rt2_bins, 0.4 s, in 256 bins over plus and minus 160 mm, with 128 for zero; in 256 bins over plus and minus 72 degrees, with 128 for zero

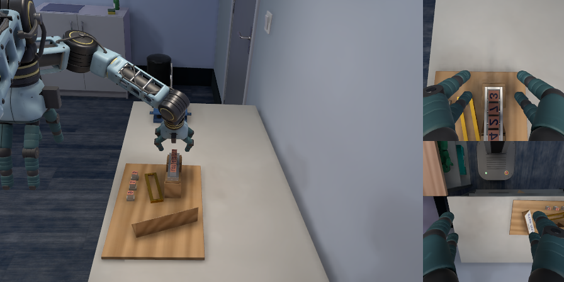R 284 -32 402, 0 0 -100, 0 100 0, 112, tips 19 -66 131, 19 66 131, -19 66 131, -19 -66 131. L 514 457 126, 2 50 -87, 100 -3 1, 67, tips 19 42 131, 19 -42 131, -19 -42 131, -19 42 131. Camera 508 -535 746, 11 85 -52, 99 -8 8

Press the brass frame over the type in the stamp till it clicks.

0 128 128 128 128 128 128 0 128 128 128 128 128 128 128 128 128 128 128 128 68 108 136 128 136 139 100 128 128 128 128 128 128 128 128 128 128 128 128
